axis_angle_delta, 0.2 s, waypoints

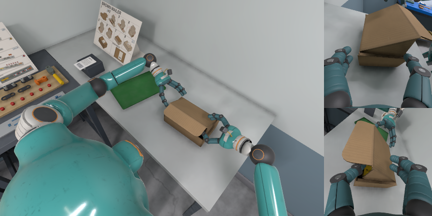R 482 -129 141, 22 88 -42, 88 0 47, 54, tips 0 -36 146, 12 35 147, -12 35 147. L 549 92 90, -15 -87 -47, -98 7 18, 121, tips 0 70 146, 12 -68 147, -12 -68 147. Base. Camera 58 -219 759, 47 38 -80, 65 -76 2

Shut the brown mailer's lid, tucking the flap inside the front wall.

right position: 0.9 0.1 2.0; rotation: -0.20 0.98 -0.07 6.8; gripper: 5.4; thumb: 0.0 0.0 0.0; index: 0.0 0.0 0.0; middle: 0.0 0.0 0.0
left position: 0.0 -0.1 -0.1; gripper: 12.1; thumb: 0.0 0.0 0.0; index: 0.0 0.1 0.0; middle: 0.0 0.0 0.0
base: 0.0 0.0 0.0
